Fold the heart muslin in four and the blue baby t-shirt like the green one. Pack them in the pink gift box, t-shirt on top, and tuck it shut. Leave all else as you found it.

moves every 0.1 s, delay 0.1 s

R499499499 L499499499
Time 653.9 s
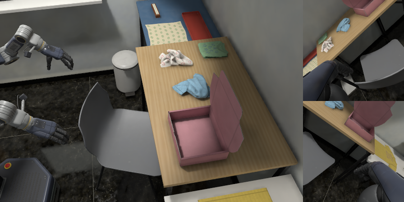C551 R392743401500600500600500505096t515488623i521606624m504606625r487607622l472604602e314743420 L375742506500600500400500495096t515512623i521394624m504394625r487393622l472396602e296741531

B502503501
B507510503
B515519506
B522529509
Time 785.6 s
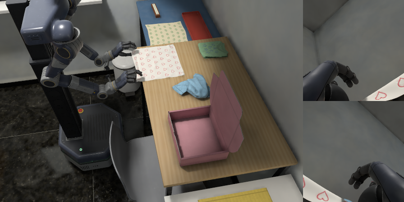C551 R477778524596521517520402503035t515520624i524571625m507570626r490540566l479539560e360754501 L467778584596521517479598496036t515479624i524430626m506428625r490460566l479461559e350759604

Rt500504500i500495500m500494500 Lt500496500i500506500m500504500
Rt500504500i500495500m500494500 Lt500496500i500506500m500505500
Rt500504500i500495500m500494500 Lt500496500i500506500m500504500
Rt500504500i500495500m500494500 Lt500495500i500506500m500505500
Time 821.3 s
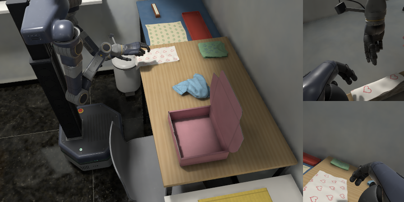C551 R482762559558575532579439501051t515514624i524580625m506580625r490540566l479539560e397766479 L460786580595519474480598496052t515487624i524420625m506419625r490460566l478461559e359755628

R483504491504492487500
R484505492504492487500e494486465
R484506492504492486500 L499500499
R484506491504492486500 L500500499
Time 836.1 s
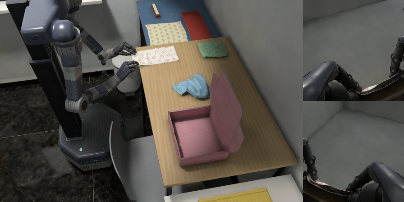C551 R471781554580519557521402503000t514540625i524548625m507551627r490543556l478542551e402761460 L467781580595519474480598496000t514459625i524451625m506451625r490457556l478459551e360756627

R510489500499500507500 L509489503499500507500
R515484501498501511500 L513484504498500511500
R517481501498501513500 L519479506498499513500
R519480500498500514500 L519480505498500514500
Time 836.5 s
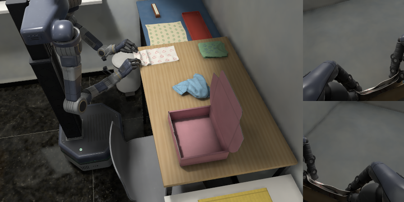C551 R476777555577530557532406506000t514540625i524548625m507551627r490543556l478542551e401760458 L471776581592530474468594494000t514459625i524450626m506451626r490457556l478459551e357754629

R519480501498500514500 L518480505498500514500i492522488e494497500
R519480501498500514500 L518481505498499514500e495501495
R518481501498500514500 L517481505498499513500e496505486
R516484500498501512500 L515483504498500512500e496509480
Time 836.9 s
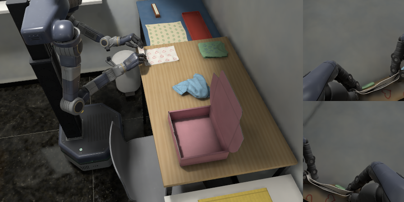C551 R484770556568547555552415509000t514540625i524548625m507551627r490543556l478542551e397760458 L479769583584547472449585491000t515459625i525450626m506451626r490457556l478459551e355753628

R514488500498501511500 L513487504498500511500e498511474
R513488500498500509500e489507525 L512489504499500509500
R512488500499500508500e495506522 L511490503499500508500
R511490500499500507500e502505516 L509491503499500508500
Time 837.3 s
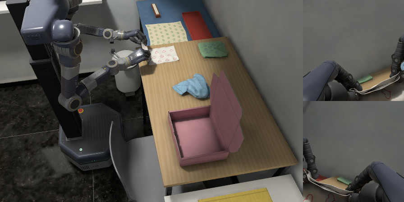C551 R490765558560559554564424511000t514540625i524548625m507551627r490543556l478542551e391763468 L485765584575559471436576489000t515459625i525450626m506451626r490457556l478459551e355758617

R510492500499500506500 L509492503499500507500
R512492500498500508500 L511492503499500508500
R515492500498501511500 L514492504499500511500
R516493502498500513500 L517492506498500513500i491523488
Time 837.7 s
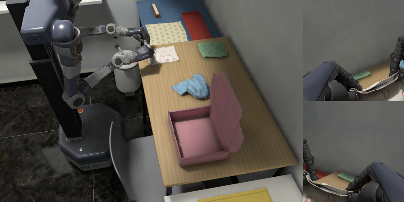C551 R495762558553567553573433513000t514540625i524548625m507551627r490543556l478542551e394765474 L490762585567567469427567487000t515458625i525449626m506451626r490457556l478459551e359763602

R517495503497500514500 L518493506498500513500
R517495503497500514500 L518495507498499514500
R517496503497500514500 L517496506498499514500
R517498503498499514500i492479489 L517497505498500514500
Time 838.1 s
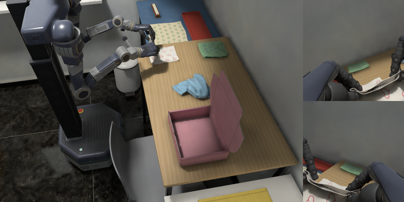C551 R502761560538578550585449515000t514541625i524548625m507551627r490543556l478542551e399767491 L497761587553578466415551485000t515458625i526449626m506451626r490457556l478459551e376767594

R517499502498499514500 L518499506499500514500
R518500502497500514500 L518500505499499514500
R518502502497500514500e526484545 L517502504498499514500
R517504502498500514500 L516504504498500514500
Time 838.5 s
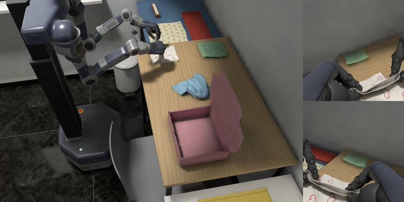C551 R509761562520586547594469517000t514541625i525548625m507551627r490543556l478542551e407764513 L505761589536586464407531483000t516458625i526449626m506451626r490457556l478459551e395767590

R516506502498500514500 L516505504498500514500
R517507501497500514500 L516506504498500514500
R517507501497500514500 L516507504498500514500
R516507501497501514500 L516508504498500514500
